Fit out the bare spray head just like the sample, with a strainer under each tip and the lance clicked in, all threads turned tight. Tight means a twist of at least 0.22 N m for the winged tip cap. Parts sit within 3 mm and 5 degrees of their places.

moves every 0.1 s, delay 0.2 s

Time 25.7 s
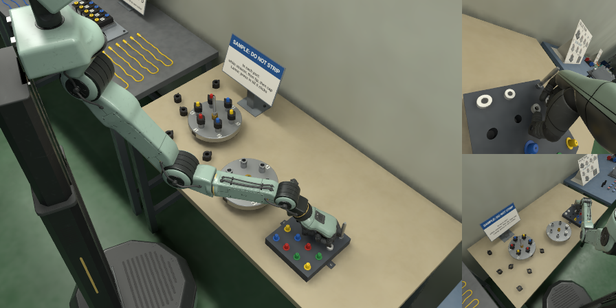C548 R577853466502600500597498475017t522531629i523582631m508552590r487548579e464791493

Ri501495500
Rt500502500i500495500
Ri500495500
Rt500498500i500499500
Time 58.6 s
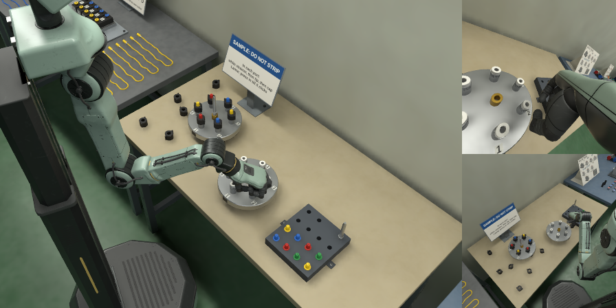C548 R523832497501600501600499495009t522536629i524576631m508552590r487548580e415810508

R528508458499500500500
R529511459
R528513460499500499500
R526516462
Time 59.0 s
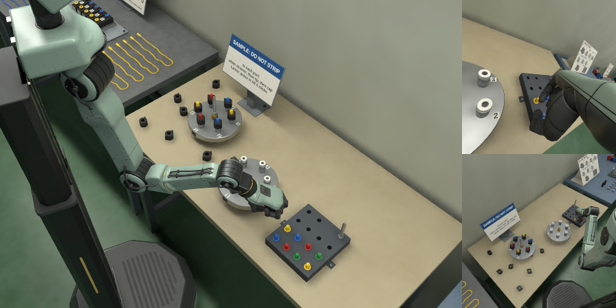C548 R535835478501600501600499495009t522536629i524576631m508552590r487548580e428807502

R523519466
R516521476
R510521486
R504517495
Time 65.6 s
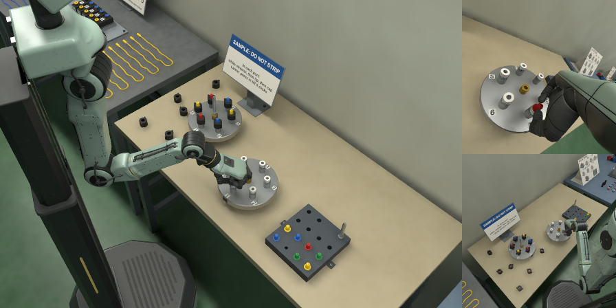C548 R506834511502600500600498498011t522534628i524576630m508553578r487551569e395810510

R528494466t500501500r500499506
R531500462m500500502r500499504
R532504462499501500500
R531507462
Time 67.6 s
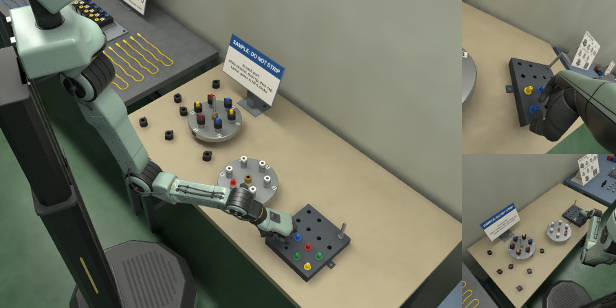C548 R541850466502600500600498496009t522536629i524577631m508552590r487549579e433806498

R500507500
Ri501495500
R500501501t500502500i501495500
hold
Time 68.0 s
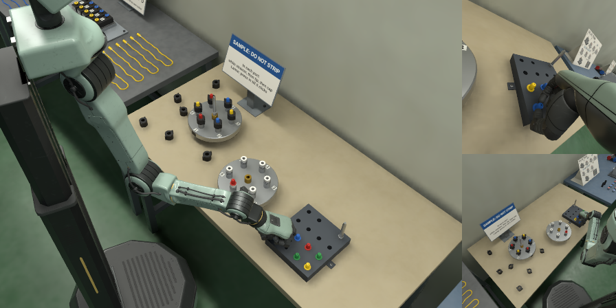C548 R541854466502600500600498496005t522539629i524573631m508552590r487549579e432806498

R500500500t500498499i500499499
Rt500501498i500497498m500500498r500500499
Rt501504497i501495497m500499496r500500496
R500495500t501505498
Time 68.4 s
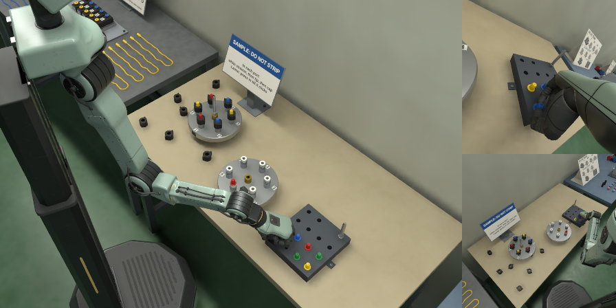C548 R541854466502600500600498496003t522539629i525570631m508552590r487549579e432806498

R499488501t501506498i501494498m500500496r500500496
R498478503m500500496r500500497
R496471508m500500496r500500497
R492466517t501506498m500500496r500501497
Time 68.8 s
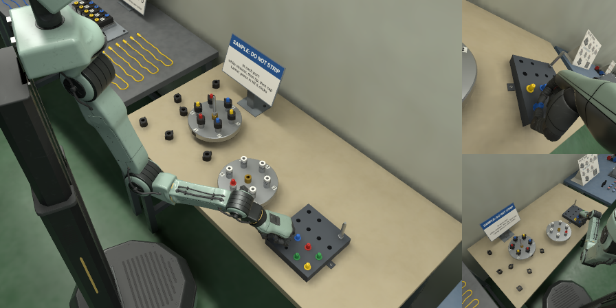C548 R541852466502600500600498496001t522540628i525568630m508551585r487549575e432806498

R487465526m500500496r500501497
R484468534
R481473539500499501500m500501497r500501497
R480479541
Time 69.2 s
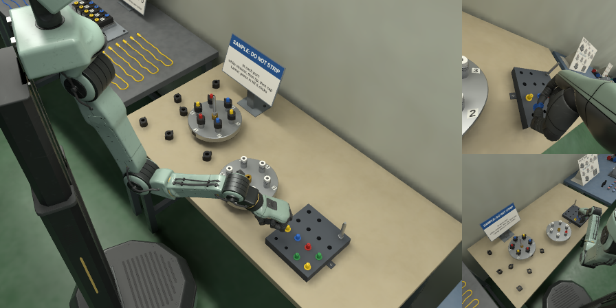C548 R538838473502600500600498496001t522540628i525568630m508552580r487550571e430807500

R479484543
R480491543m500501498r499501499
R481498539
R486507529
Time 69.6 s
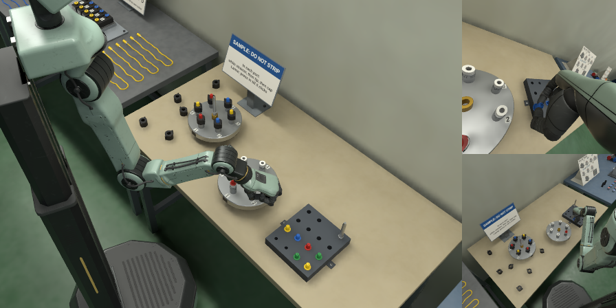C548 R530828491502600499600498496001t522540628i525568631m508553577r487551568e423809506

R491514519501499500500
R496514508501499500500
R499511502
R500506500
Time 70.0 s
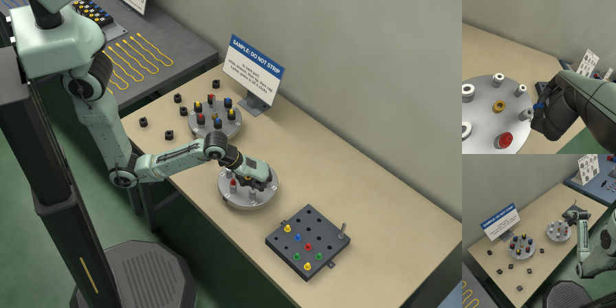C548 R524830505502600499600498497001t523540628i525568631m508554576r486551568e415810509

hold
hold
hold
R500501500
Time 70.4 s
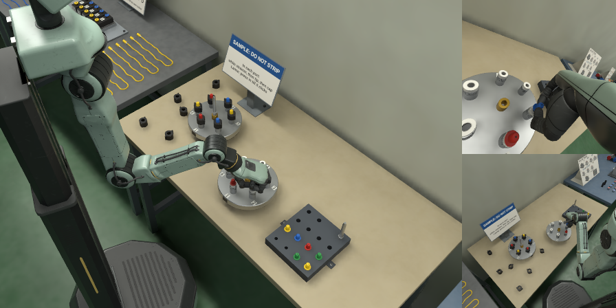C548 R523833505502600500600498497001t523540628i525568631m508554576r486551568e413810509

R499502501
R499503501
R499504500
R500505500
R500505500
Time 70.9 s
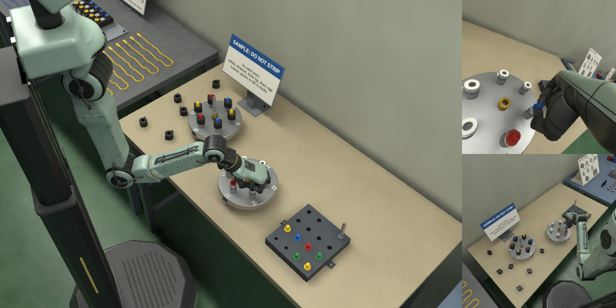C548 R523834505502600500600498497001t522540628i525568631m508554576r486551568e413810509

R500504500
hold
hold
Rt500503499i500497499
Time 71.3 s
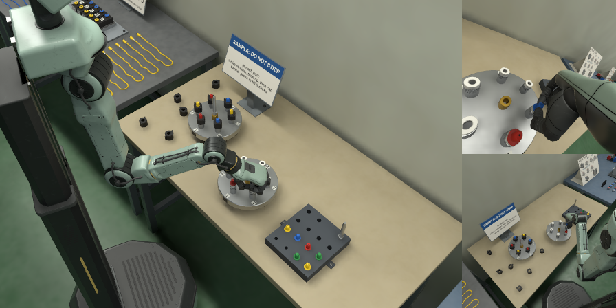C548 R523836505502600500600498497001t522540628i525568630m508554576r486551568e412810509

Rt500499500i500499500
Ri500501500
hold
Rt500499500i500502500
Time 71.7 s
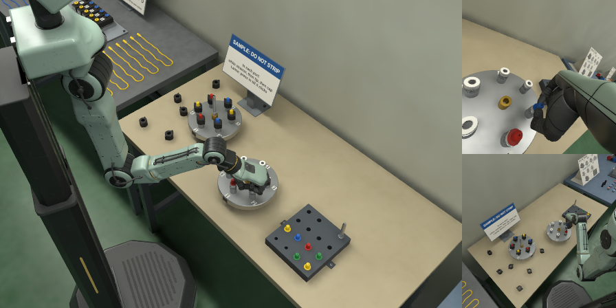C548 R523836505502600500600498497003t522539628i524568630m508554576r486551568e412810509

hold
Rt500497500i499503500
hold
R500498500t500497500i499505501
R500492500i499507500m500499506r500498505
R504486494i499505500m500499507r500499506
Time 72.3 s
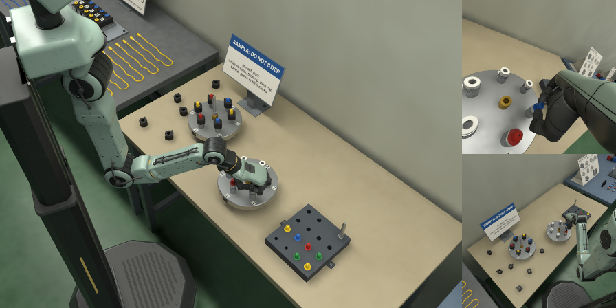C548 R523836505502600500600498497008t522536628i524572630m508554576r486551568e412810509

R510484484t500501501i500502500m500501508r501499506
R518486473m499500507r501499506
R526491463m499500506r501499505
R529496457m500499505r500499504
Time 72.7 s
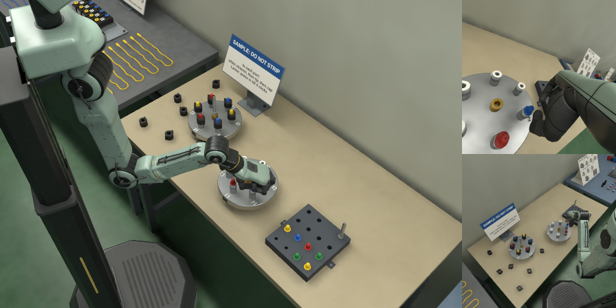C548 R526830501502600500600498497011t522535629i523577630m508553584r486550574e416810508

R530500455m500500502
R529503455m500500501
R529504456r500500501
R529506456
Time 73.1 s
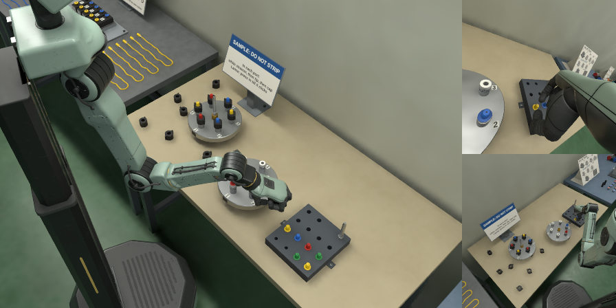C548 R538829481501600501600499497010t522536629i524577631m508552589r487549579e430807502

R529509456
R529511456
R529513457
R527517459
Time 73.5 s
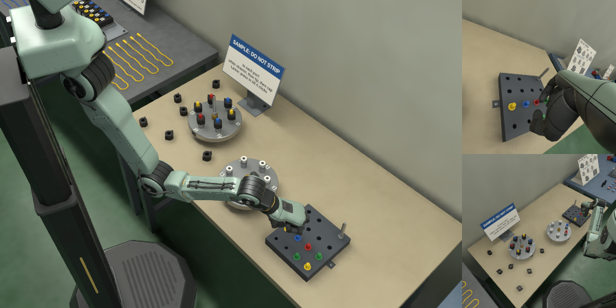C548 R550833461501600501600499497010t522536629i524577631m508552589r487549580e444802493

R525521462499500499500
R521523469
R514524480
R507522489
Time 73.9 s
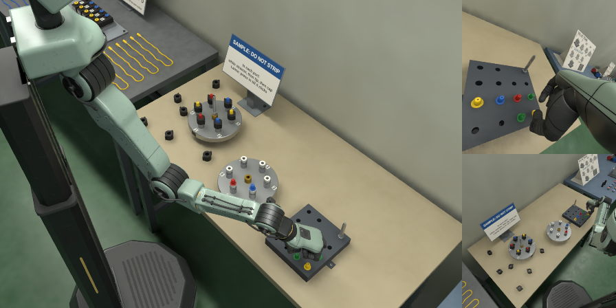C548 R562841443501600501600499498010t522536629i524577631m508552589r487549580e455793482

R503517497
R501510501
hold
hold
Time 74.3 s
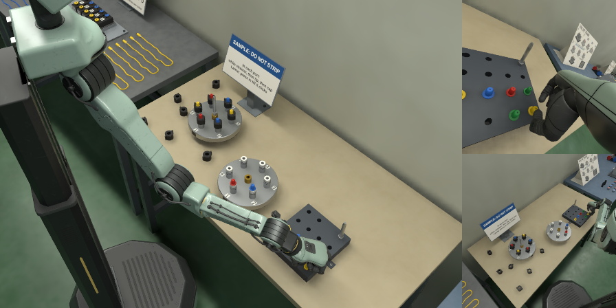C548 R565849438501600500600499498010t522536629i524577631m508552589r487549580e460789478

hold
hold
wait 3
R500507500
R500514500t500501500i500498500
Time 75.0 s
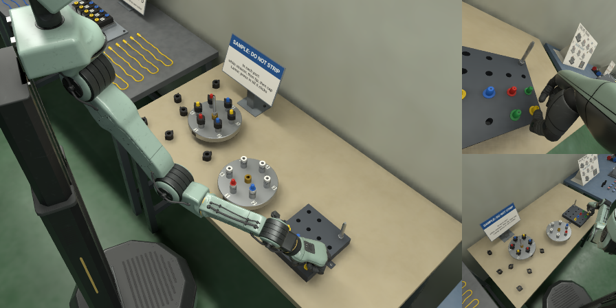C548 R565849439502600500600498497010t522536629i524577631m508552589r487549580e459790478

R500513500t500504500i500495500
R500507500
R500503500t500504500i500495500
Ri501495500
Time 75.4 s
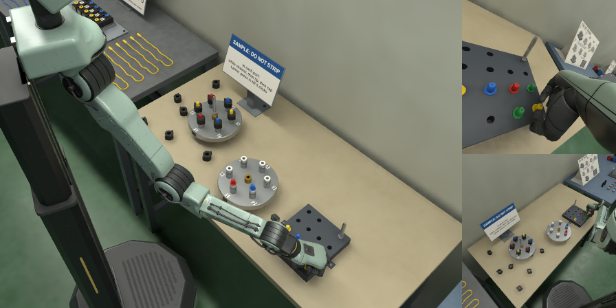C548 R565854439502600500600498497008t522537629i524575631m508552589r487549580e460789478

hold
Rt500498499i500499499
Rt500501498i500498498m500500498r500500498
R500499501t501504497i501496497m500500496r500500496
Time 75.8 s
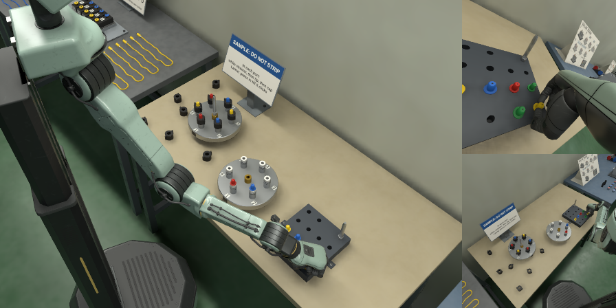C548 R565855439502600500600498497002t522540629i524570631m508552589r487549580e460789478

R500495500
R499489501t501506498i501494498m500500496r500500496
R497479506m500500496r500500497
R495472513m500500496r500500497
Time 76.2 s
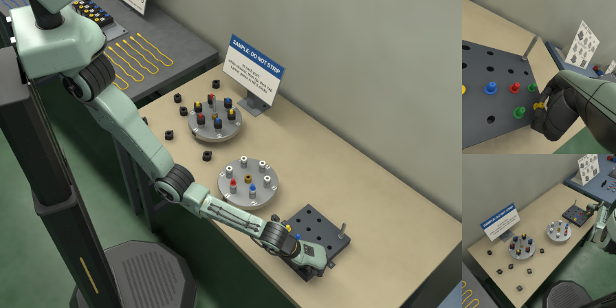C548 R565854439502600500600498497002t522540628i525569629m508552586r487549576e460789478

R491470525m500500496r500501497
R487472536m500500496r500501497
R484476542r500501497
R483480544m500501497r500501497
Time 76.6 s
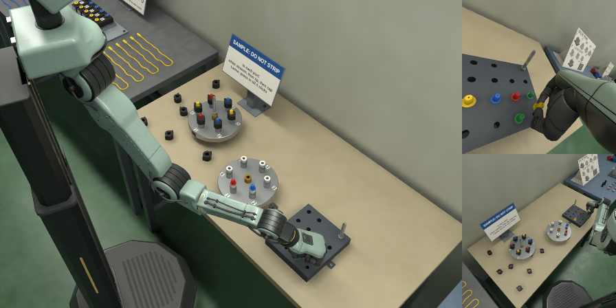C548 R563843445502600500600498497001t522540628i525568630m508553581r487549573e456793482

R482484546
R482486547
R482488548m500501499r500501498
R482490548
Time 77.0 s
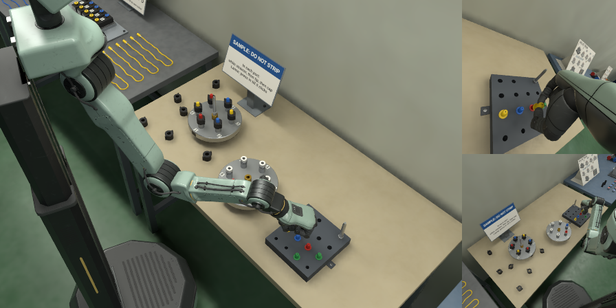C548 R556833464503600499600497497001t522540628i525568630m508553577r487550569e448800492

R482492548
R482493548
R482495548
R482497548
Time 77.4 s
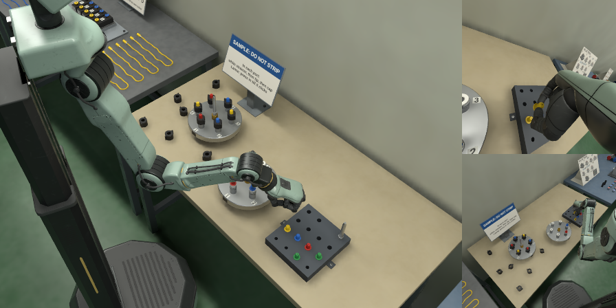C548 R549828485502600499600497497002t522540628i525568630m508554576r487551567e440804501

R482500547
R483503543
R487509533
R492513522
